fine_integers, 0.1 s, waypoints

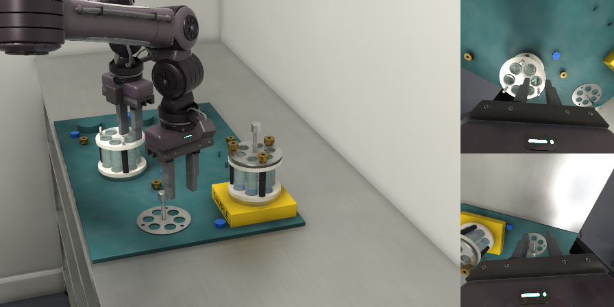R 450 -334 132, -1 0 -100, -94 -34 1, 35. L 422 -34 113, 0 1 -100, 48 -88 -1, 31. Base. Camera 173 -1420 748, 29 85 -44, 95 -32 0
45049,-33385,13207,25705,-18007,-99,3534,42221,-3375,11335,-30299,-7712,-20,3148,0,0,0

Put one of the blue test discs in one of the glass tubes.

45036,-33357,13195,25633,-18062,-23,3534,44103,-3892,11943,-30650,-6239,39,3148,-26,43,1
